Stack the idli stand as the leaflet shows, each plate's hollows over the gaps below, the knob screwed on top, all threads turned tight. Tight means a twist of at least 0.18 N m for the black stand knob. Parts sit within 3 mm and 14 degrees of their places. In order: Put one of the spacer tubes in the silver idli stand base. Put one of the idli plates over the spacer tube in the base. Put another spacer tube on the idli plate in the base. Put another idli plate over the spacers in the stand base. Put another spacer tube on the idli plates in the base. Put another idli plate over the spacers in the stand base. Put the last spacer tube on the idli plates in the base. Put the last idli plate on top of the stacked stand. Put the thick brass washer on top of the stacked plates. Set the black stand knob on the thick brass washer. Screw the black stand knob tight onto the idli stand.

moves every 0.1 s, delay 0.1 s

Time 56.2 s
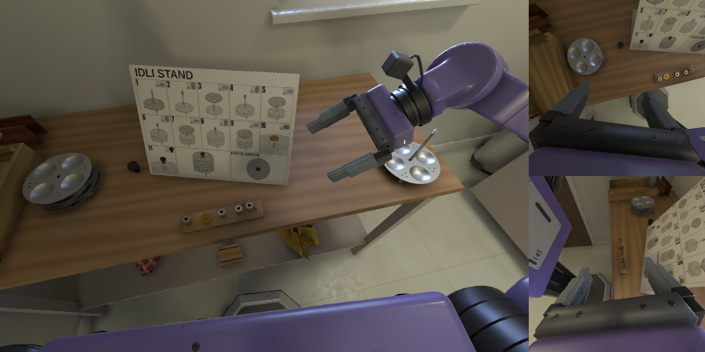C557 R525576313418556486475488596094e631561265 L396556303500595532598506480094e368560230 E494556

hold
B500500498
B500500494
B500500487
B500500480
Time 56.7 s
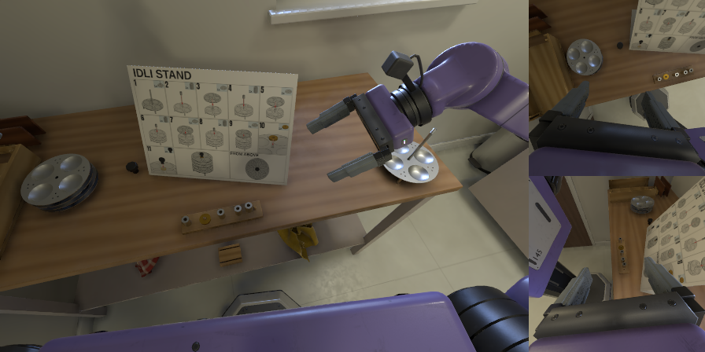C557 R525576313418556486475488596094e631561266 L396556303501595532598506480094e368560230 E494556

B500500474
R501500500 B500500468
L501500501 B500500462
B500500457
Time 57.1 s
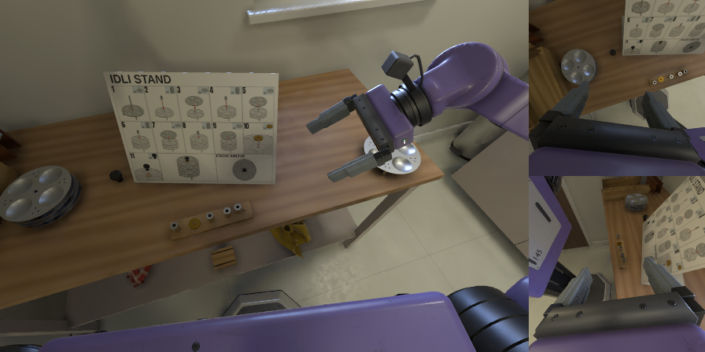C557 R525576313418556486475488596094e630561267 L396556303500595532598506480094e368560228 E494556

R501500500 B500500452
B500500446
B500500441
B500500437
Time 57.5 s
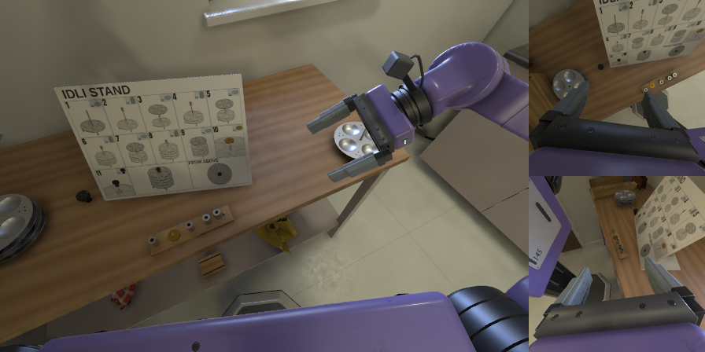C557 R526576313418556486475488596094e630561268 L397556303500595532598506480094e368560227 E494556

B500500433
B500500429
L501500500 B500500425
R501500499 B500500422
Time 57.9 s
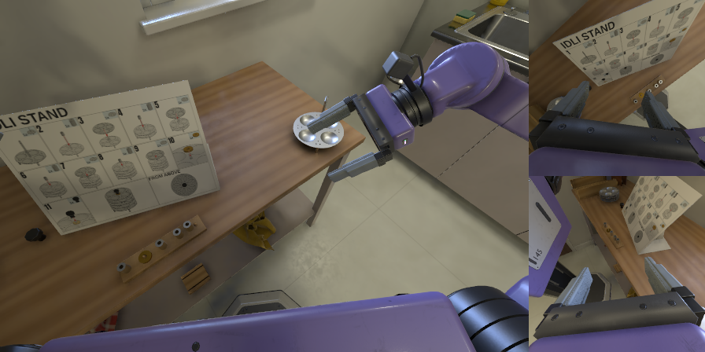C557 R526576313418556486475488596094e630561268 L397556303500595532598506480094e368560227 E494556

B500500420
B500500418
L500499500 B500500417
B500500415
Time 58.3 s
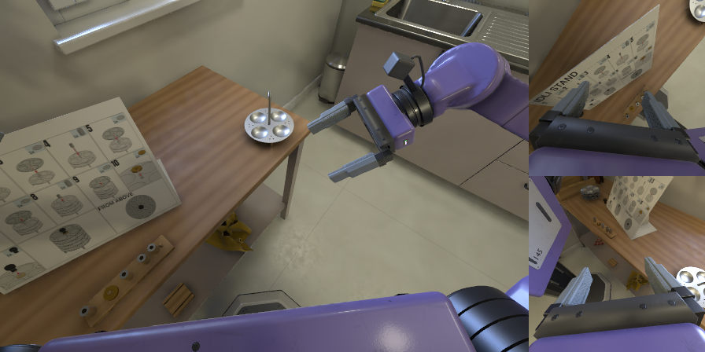C557 R526576313418556486475488596094e630561269 L397556303500595532598506480094e368560226 E494556

B500500415
B500500414
B500500415
B500500416
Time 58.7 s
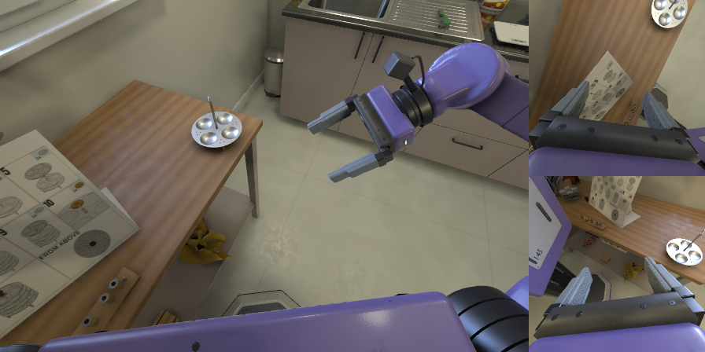C557 R526576313418556486475488596094e630561269 L397556304500595532598506480094e368560226 E494556

B500500417
B500500418
B500500421
B500500424
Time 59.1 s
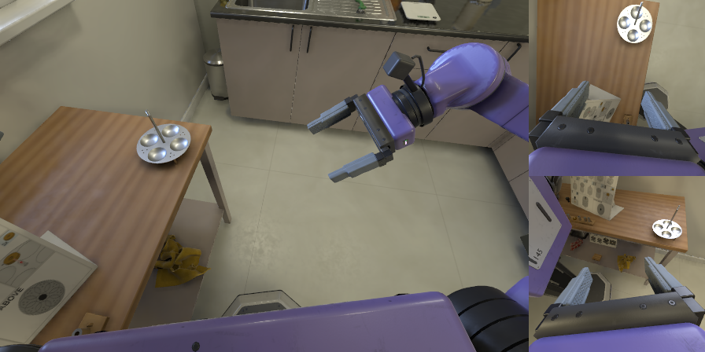C557 R526576313418556486475488596094e630561268 L397556304500595532598506480094e368560226 E494556

B500500427
B500500431
B500500435
B500500439
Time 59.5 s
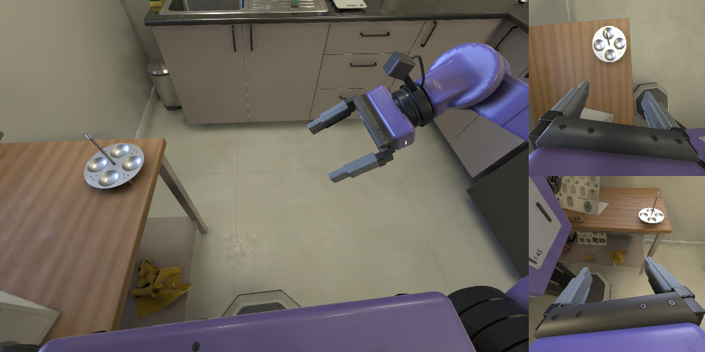C557 R526576313418556486475488596094e630561268 L397556304500595532598506480094e368560227 E494556

B500500444
L500500499 B500500449
R499500500 B500500454
B500500459
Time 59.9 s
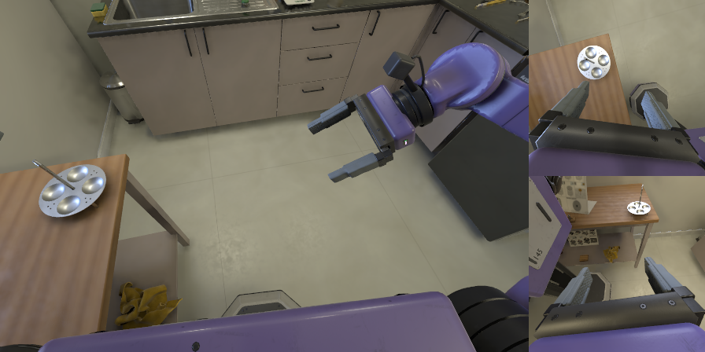C557 R526576313418556486475488596094e630561267 L397556303500595532598506480094e368560228 E494556

B500500466
L499500499 B500500472
B500500478
B500500484
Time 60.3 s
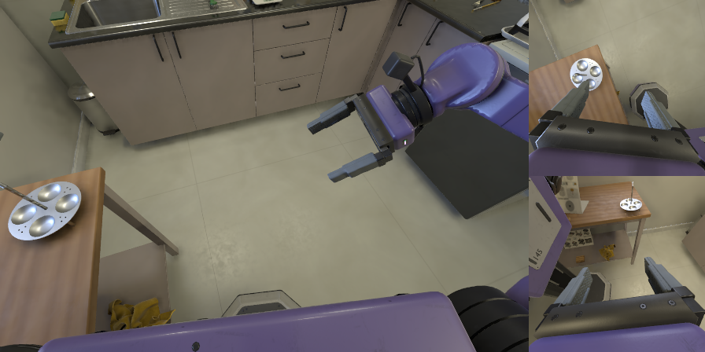C557 R526576313418556486475488596094e631561266 L397556303500595532598506480094e368560229 E494556

R499499500 L499500499 B500500490
B501500496
B506500500
B515500501
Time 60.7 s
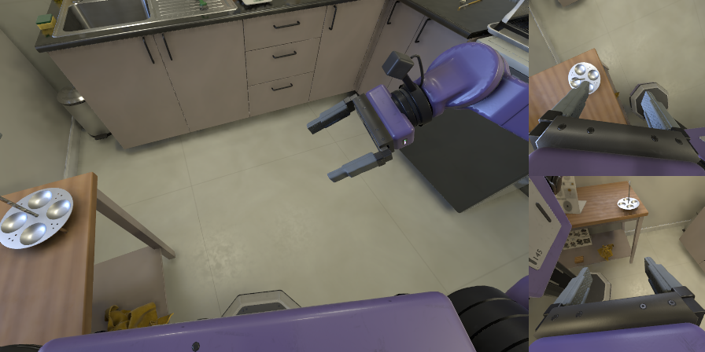C557 R525576313418556486475488596094e631561265 L396556303500595532598506480094e368560230 E494556

B525500500
B535500500
R500502504 B544500500
B552500500
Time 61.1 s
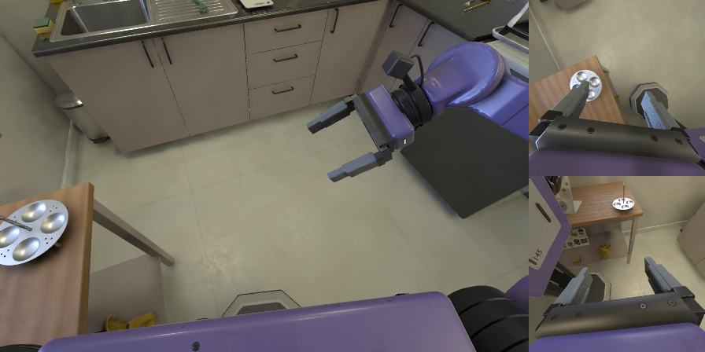C557 R525576313418556486475488596094e631561263 L396556303500595532598506480094e368560228 E494556

B558500500
B562500500
B565500500
B568500499
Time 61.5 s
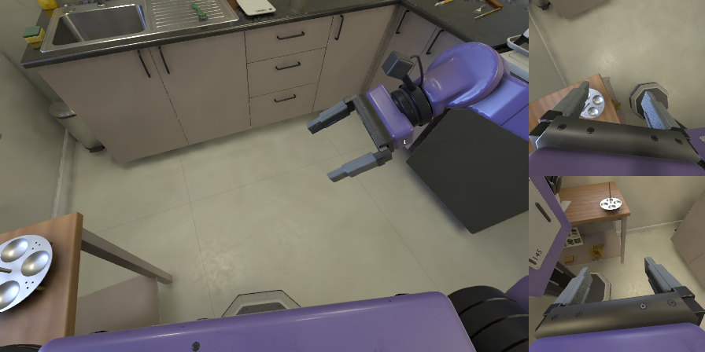C557 R525576313418556486475488596094e631561262 L396556303500595532598506480094e368560227 E494556

B569500499
B567500500
B564500500
B559500500
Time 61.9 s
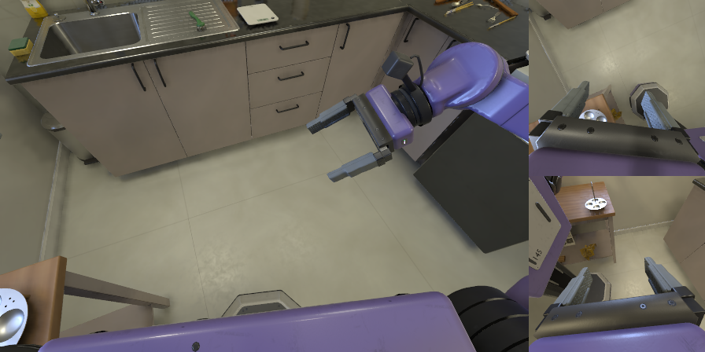C557 R525576313418556486475488596094e631561261 L396556303500595532598506480094e368560226 E494556

B554500500
B547500500
B538500499
B529500499
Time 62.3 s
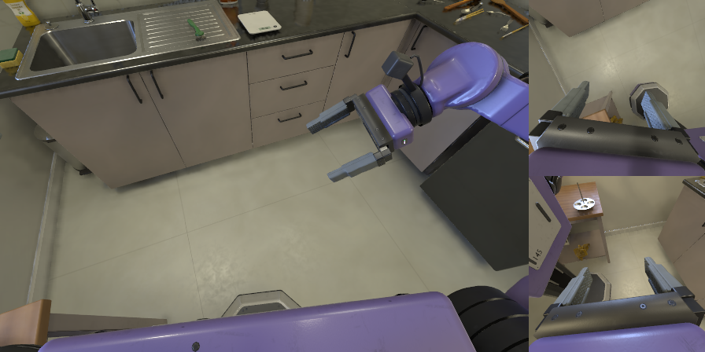C557 R525576313418556486475488596094e631561262 L396556303500595532598506480094e368560227 E494556

B520500500
B510500500
B502500502
B499500508
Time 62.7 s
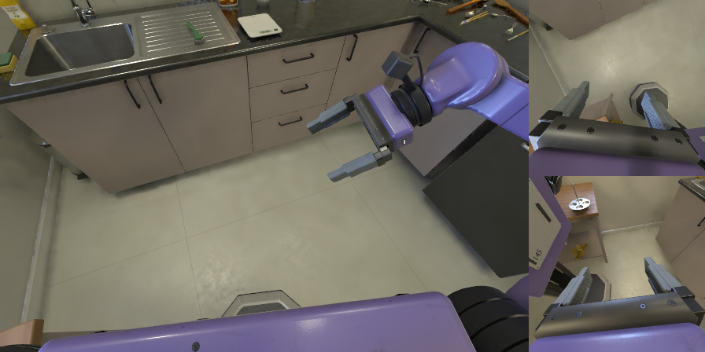C557 R525576313418556485475488596094e631561264 L396556303500595532598506480094e368560229 E494556

B499500515
B500500523
B500500529
R499500501 B500500536
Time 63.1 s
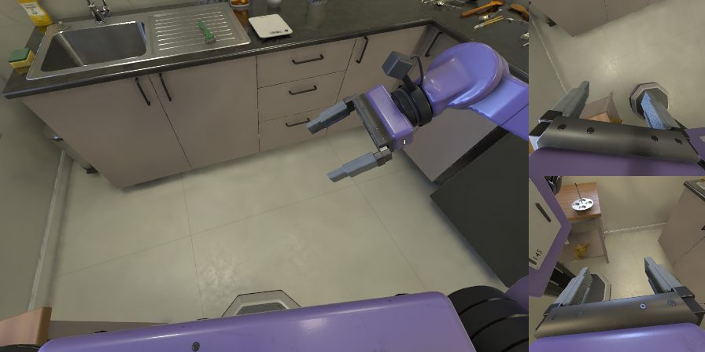C557 R525576313418556486475488596094e631561264 L396556303500595532598506480094e368560232 E494556

L499500499 B500500541
B500500547
R499500500 L499500499 B500500553
B500500559
